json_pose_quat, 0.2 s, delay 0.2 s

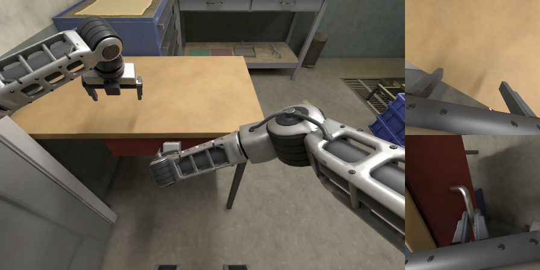R 482 88 708, 70 0 -71, -71 -1 -70, 10. L 558 250 906, 36 27 -89, 27 -95 -18, 110. Base. Head 0 49. Camera 117 -1 1230, 66 0 -75, 0 -100 0
{"right": {"position": [0.482, 0.088, 0.708], "rotation": [0.268, -0.659, 0.649, -0.270], "gripper": 0.010}, "left": {"position": [0.558, 0.250, 0.906], "rotation": [0.117, -0.966, -0.114, -0.201], "gripper": 0.110}, "base": [0.000, 0.000, 0.000], "head": [-0.001, 0.851]}

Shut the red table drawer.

{"right": {"position": [0.493, 0.092, 0.708], "rotation": [0.274, -0.659, 0.647, -0.268], "gripper": 0.000}, "left": {"position": [0.558, 0.251, 0.905], "rotation": [0.116, -0.966, -0.114, -0.201]}, "head": [-0.003, 0.853]}
